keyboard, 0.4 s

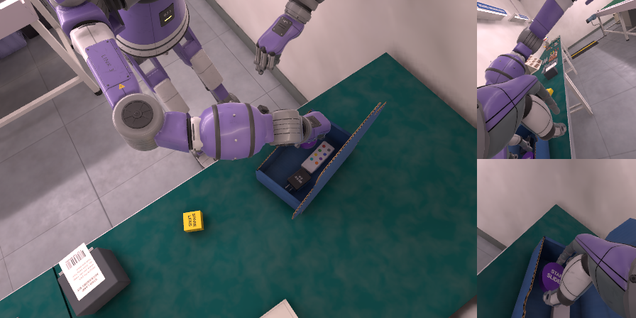R 111 765 371, -1 100 0, 82 1 57, 33, tips 15 13 124, 16 79 125, 7 45 62, -10 42 56. L 5 651 527, -18 97 -18, 69 26 68, 10, tips 15 -29 124, 15 -65 125, 7 -43 74, -10 -40 66. Base. Camera 830, -10 92 38, 99 10 0

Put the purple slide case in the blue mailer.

R> f39 x14 thumb -1 -14 3 index -1 13 3 ring 0 1 0
